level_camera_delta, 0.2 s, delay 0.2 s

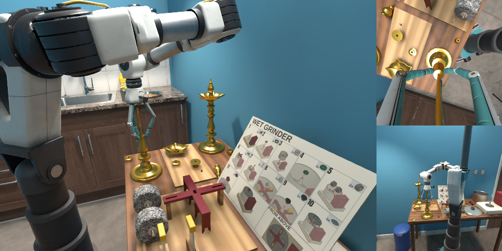R -215 325 784, -1 100 0, -99 -1 -17, 28, tips 0 -22 200, 17 9 199, -17 11 200. Base. Camera 509, -2 35 94, 100 5 0

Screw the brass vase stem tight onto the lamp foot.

R501500500500387500506t500498499i502502500m497501500 B500500500
